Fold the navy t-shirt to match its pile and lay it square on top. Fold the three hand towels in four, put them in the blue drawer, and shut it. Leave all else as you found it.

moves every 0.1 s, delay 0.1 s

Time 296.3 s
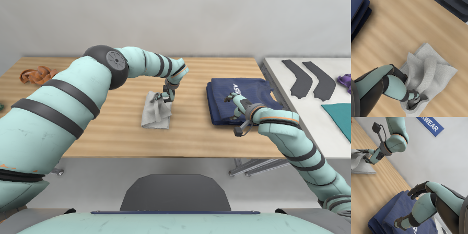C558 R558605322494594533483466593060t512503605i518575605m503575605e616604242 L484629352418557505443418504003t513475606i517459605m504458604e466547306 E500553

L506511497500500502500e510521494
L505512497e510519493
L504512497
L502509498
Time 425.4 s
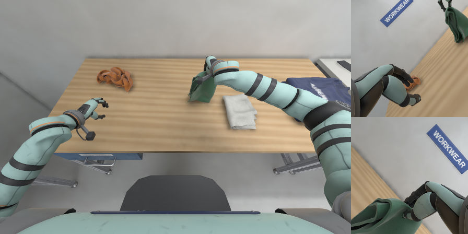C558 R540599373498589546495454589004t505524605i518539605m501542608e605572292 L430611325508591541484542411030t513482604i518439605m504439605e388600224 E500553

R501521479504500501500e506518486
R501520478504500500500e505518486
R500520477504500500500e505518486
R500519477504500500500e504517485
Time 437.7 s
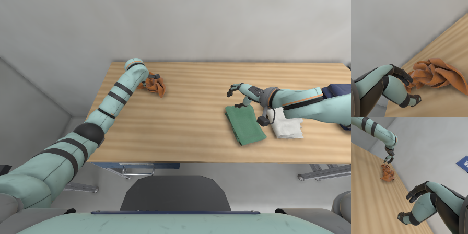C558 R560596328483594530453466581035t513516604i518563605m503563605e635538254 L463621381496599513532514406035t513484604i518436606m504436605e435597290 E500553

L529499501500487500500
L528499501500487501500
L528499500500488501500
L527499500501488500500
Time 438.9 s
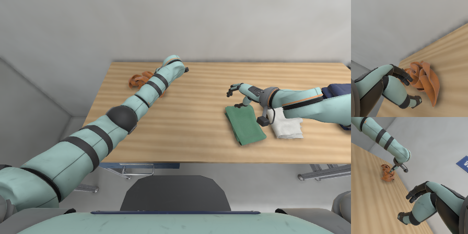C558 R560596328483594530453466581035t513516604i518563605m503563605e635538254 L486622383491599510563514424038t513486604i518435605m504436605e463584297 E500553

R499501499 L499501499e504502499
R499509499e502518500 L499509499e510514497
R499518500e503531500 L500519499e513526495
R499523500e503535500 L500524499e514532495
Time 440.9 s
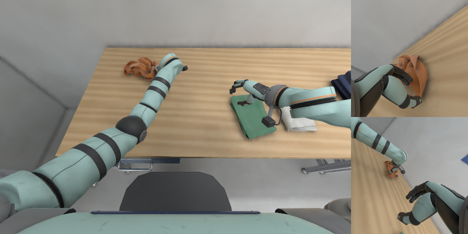C561 R560594321483594529453466581035t513516604i518563605m503563605e637544246 L485626377492599510559513420038t513486604i518435605m504436605e470592286 E500553

L499512499e492498504
L499510499e494498504
L499506499e496498504
L499503499
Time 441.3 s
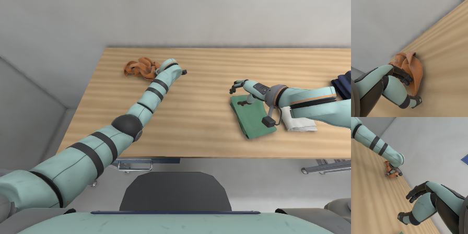C561 R560594321483594529453466581035t513516604i518563605m503563605e637544246 L485631377492599510558512420038t513486604i518435605m504436605e466592287 E500553

hold
hold
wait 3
L499498498
L498498498
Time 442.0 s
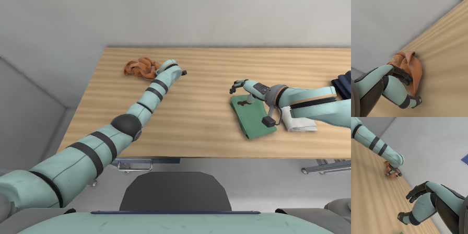C561 R560594321483594530453466581035t513516604i518563605m503563605e637544246 L485632377493599510558512420038t513486604i518435605m504436605e466592288 E500553

hold
hold
hold
L499500499
L499502499
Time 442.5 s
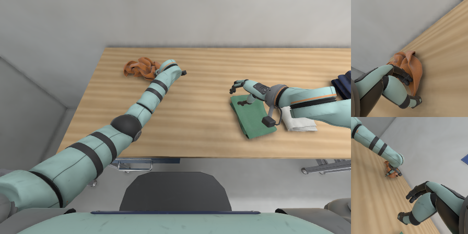C561 R560594321483594529453466581035t513516604i518563605m503563605e637544246 L485632377493599510558512420038t513486604i518435605m504436605e466592287 E500553

L499503498e496498503
L499503498e495497504
L499502499
hold
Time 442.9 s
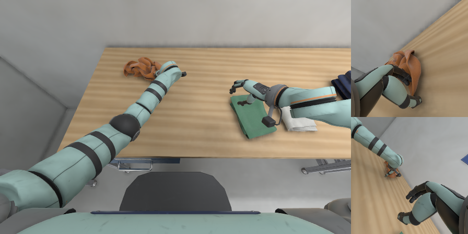C561 R560594321483594530453466581035t513516604i518563605m503563605e637544246 L485634377493599510558512420038t513486604i518435605m504436605e464592288 E500553

hold
hold
Lt500496500i500504500m500504500
hold
Lt500496500i500504500m500504500
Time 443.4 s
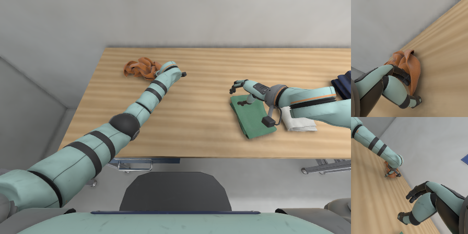C561 R560594321483594529453466581035t513516604i518563605m503563605e637544247 L485634377493599510558512420035t513484604i518437605m504437605e464592288 E500553

Lt500496500i500504500m500504500
Li500504500m500504500
Lt500497500i500504500m500504500
Lt500497500i500504500m500504500
Lt500496500i500504500m500504500
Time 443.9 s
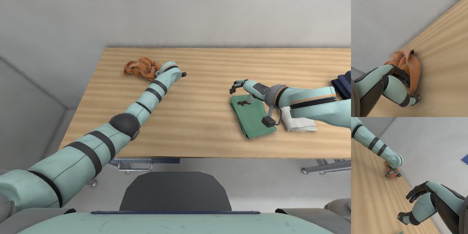C561 R560594321483594530453466581035t513516604i518563605m503563605e637544247 L485634377493599510558512420026t513481604i518442605m504443605e464592288 E500553

Li500504500m500504500
Lt500496500i500505500m500504500
Lt500496500i500505500m500504500
Lt500496500i500505500m500504500
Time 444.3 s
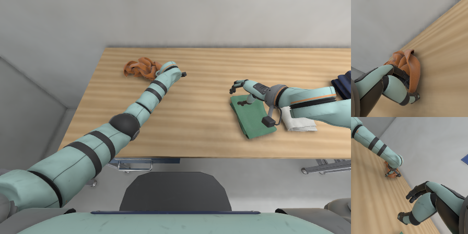C561 R560594321483594529453466581035t513516604i518563605m503563605e637544246 L485634377493599510558512420018t513477604i518446605m504447605e464592288 E500553

Lt500496500i500505500m500504500
Lt500496500i500505500m500504500
Lt500496500i500506500m500504500
Lt500496500i500506500m500505500
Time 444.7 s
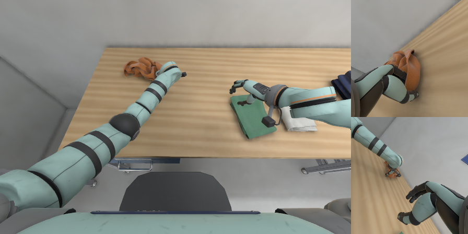C561 R560594321483594530453466581035t513516604i518563605m503563605e637544246 L485634377493599510558512420009t513473604i518452606m504451605e464592288 E500553

Lt500496500i500507499m500505500
Lt500495500i500508498m500505500
Lt500495500m500505500
Lt500493500i500503499m500505500
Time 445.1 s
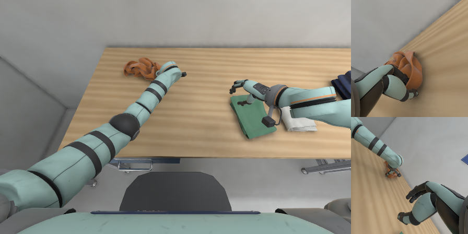C561 R560594321483594530453466581035t513516604i518563605m503563605e637544247 L485634377493599510558512420002t513470605i518456606m504456605e464592288 E500553

Lt500495498i499505498m500501499
Lt500489497i498509497m500503498
Lt501485495i498512496m500506497
hold
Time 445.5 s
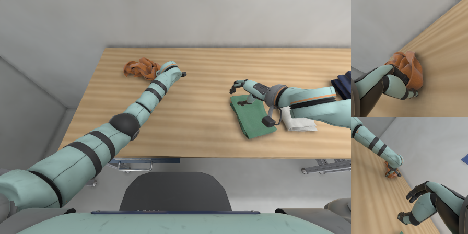C561 R560594321483594529453466581035t513516604i518563605m503563605e637544247 L485634377493599510558512420000t512471606i518458606m504458606e464592288 E500553

hold
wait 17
Rt500494500i500506500m500506500 L498492498500501500500t502480493i498513495m501506497
Rt500492500i500507500m500507500 L498484498501502501500t502479493i498513494e491500502
L497474499502504501500e485499505
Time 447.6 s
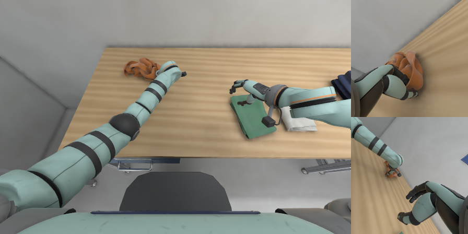C561 R560594321483594529453466581037t513515604i518564605m503564605e637544246 L484633377493599510558512419000t512471606i518459605m503459606e464592288 E500553

Rm500503500 L496467498503505500500e485501503
R499499498 L494466497504507500500e485505500
R500500498 L492466497505509500500e483507498
R500500498 L489466496506509499500e479506499
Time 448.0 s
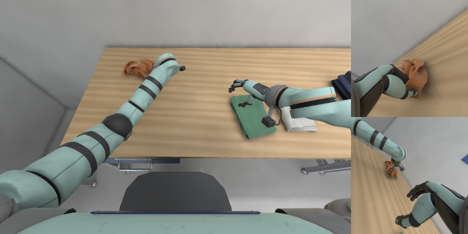C561 R560594321483594529453466581049t513508604i518570605m503570605e637544246 L483620377493599515551517416000t512469606i519458606m504459606e457594288 E500553

R499501498 L487467495506509499500e473501502
R499501498 L487468495505509499500e470498504
R499502498 L487468494505509499500e474498503
R499502498 L487468494506509499500e479499500
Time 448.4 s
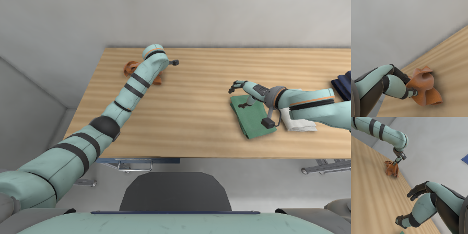C561 R560595320483594530453466581050t513508604i518570605m503570605e637544246 L479606376497597525539524411000t512469606i519458606m504459606e445595289 E500553

R500501498 L488467494506509499500e482498500
R500501497501499500500 L490467493506508499500e484497500
R500502498 L491467491506508499500e485497500
R500502498501498500500 L492467489506507498500e486497500
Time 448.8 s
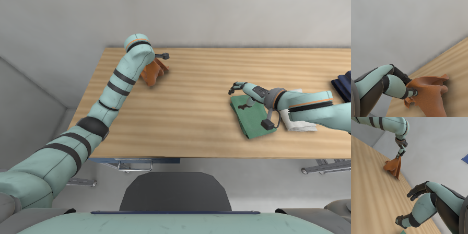C561 R561596320482594530453465581050t513508604i518570605m503570605e638545246 L474592373502594533527532409000t512469606i519458606m504459606e437595288 E500553

R499502498 L492468488506507497500
R499501498501498500500 L492468487506507498500
R500501497 L493469486506507498500
R500502497500498501500 L494469484507507498500
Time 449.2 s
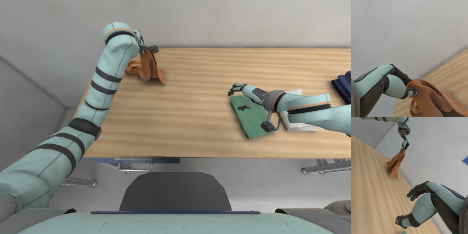C561 R561598320481593531450464579050t513508604i518570605m503570605e638546245 L471578369509591541518540410000t513469606i519458606m504459606e431594288 E500553

R500502497500497501500 L494469483507506498500
R500502498501498500500 L495469483506506498500
R500502498501498500500 L496469483506507498500e490494502
R500503497501497500500 L497469483506507497500e490493502
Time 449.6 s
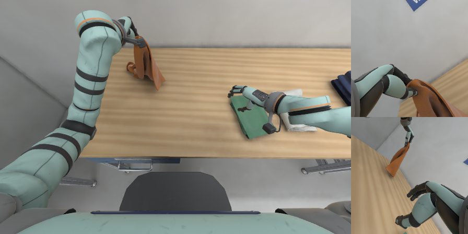C561 R561599319479593531448463577050t513508604i518570605m503570605e638546244 L469565362516586549510548413000t513469606i519457606m504459606e428594287 E500553

R500503497501497500500 L498469482506506497500e493494503
R500503497501497501500 L498470481507505497500
R501504497501497501500 L498471481507505497500
R501504497502496501500 L498471481506505497500
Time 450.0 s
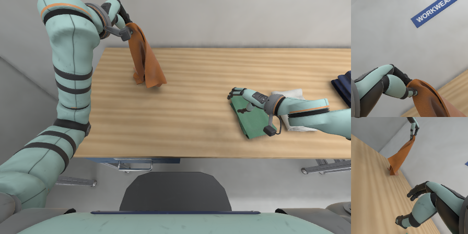C561 R561601318477592531445462574050t513508604i518570605m503570605e638546243 L469551355524579556504556418000t513469606i519457606m504459606e424591288 E500553

R501504497501496501500 L498472481506505497500
R501503497 L499477484506504497500
R500502498501499500500 L499483488504502498500
R499500498501499500500 L499491493502501499500
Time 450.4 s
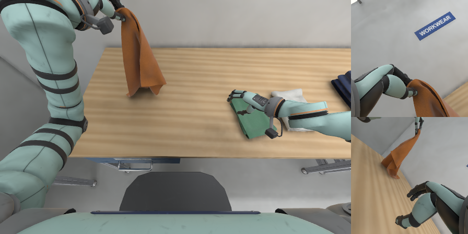C561 R562603317475592531442460571050t513508604i518570605m503570605e638546242 L469540347531573561501564423000t513469606i519457606m504459606e423588290 E500553

hold
L499498499
hold
hold
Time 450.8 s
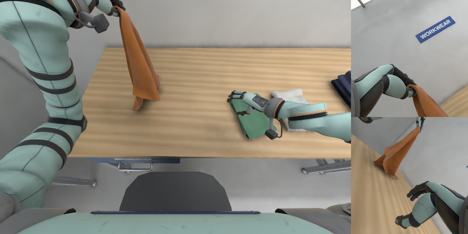C561 R562604317474591531442459570050t513508604i518570605m503570605e638547242 L469538346533572562501565424000t513469606i519457606m504459606e423587290 E500553

hold
hold
R499498499
hold
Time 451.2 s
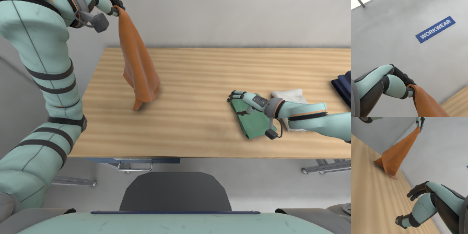C561 R562604317474591531442459570050t513508604i518570605m503570605e638547242 L469538346533572562501565424000t513469606i519457606m504459606e423587290 E500553

hold
hold
hold
R499495498 L499495498
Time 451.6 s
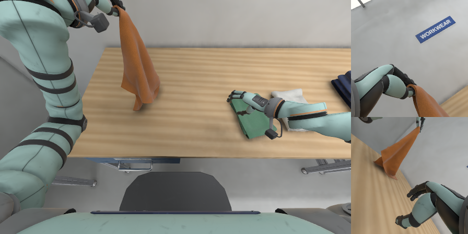C561 R562604317474591531442459570050t513508604i518570605m503570605e638547242 L469538346533572562501565424000t513469606i519457606m504459606e423587290 E500553

R499489498e500495498 L499489497e496489497
R499483498501500500500e500490497 L499482497e494481493
R499478498e499485497 L499476497e494476491
R500474498e499481498 L499474497e495474493
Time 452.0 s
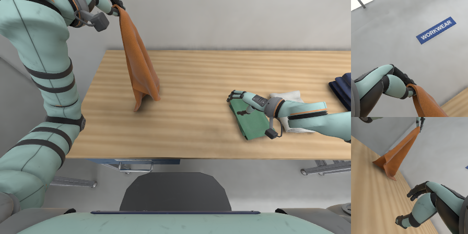C560 R562603319474591532442459570050t513508604i518570605m503570605e638548243 L469537347533571562501565424000t513469606i519457606m504459606e422586291 E500553

R500471499e499478498 L499472498e496472495
R499474499e499479499 L499474500e497474495
R499478499e499481499 L499478500e497477494
R499479499e499482499 L499479499e497479493
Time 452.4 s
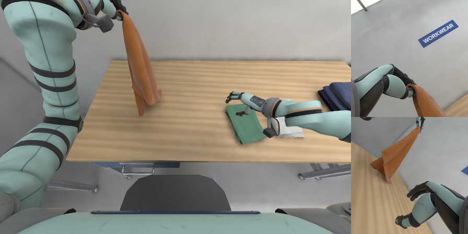C558 R562603324474591532442459570050t513508604i518570605m503570605e638550247 L469537352533571562501565424000t513469606i519457606m504459606e420585294 E500553

R499479499e499482499 L499479499e498479494
R499478499e499482499 L499478499e498479494
R500477499e499481499 L499477498e498478495
R500478499e499481499 L499478499e498478495
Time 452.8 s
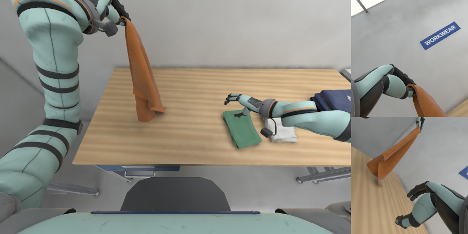C556 R562604328474591532442459570050t513508604i518570605m503570605e638552250 L469538356533572562501565424000t513469606i519457606m504459606e419585295 E500553

R499479499e499482500 L499480500e498479495
R499479499e499482500 L499479499e498479495
R499479499e499481500 L499478499e498478496
R499479499e499481500 L499479499e498478496
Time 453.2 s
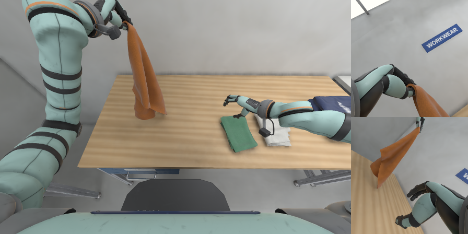C555 R562605331474591532442459570050t513508604i518570605m503570605e637553252 L469539359533572562501565424000t513469606i519457606m504459606e418585296 E500553

R499481499e499484500 L499482499e498481495
R499486498499500500500e499489500 L499487499e498485494
R499493498 L499493499e498492496
hold
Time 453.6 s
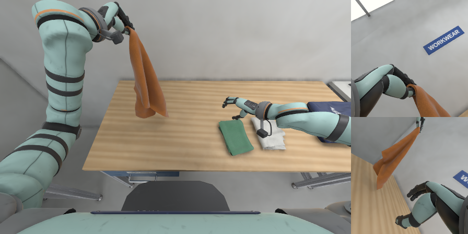C554 R562608332474591531442459570050t513508604i518570605m503570605e637556254 L469542361533572562501565424000t513469606i519457606m504459606e418586296 E500553

hold
R500497500
hold
hold
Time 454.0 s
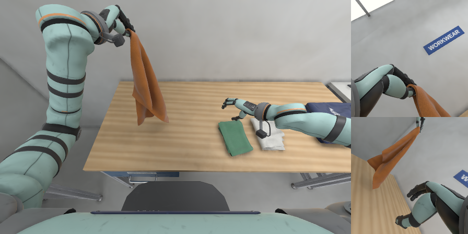C554 R562608333474591531442459570050t513508604i518570605m503570605e637556254 L469542361533572562501565424000t513469606i519457606m504459606e417587296 E500553

hold
R499498498 B497502500
B487506499
B475511499
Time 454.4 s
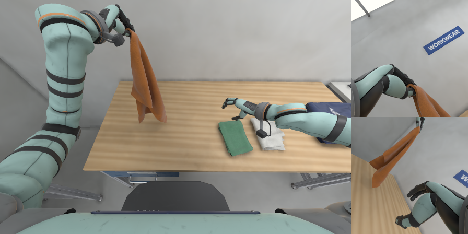C554 R562608332474591531442459570050t513508604i518570605m503570605e637556253 L469542361532572562501565424000t513469606i519457606m504459606e417587295 E500553

B469513499
B474511499
B486506499
hold
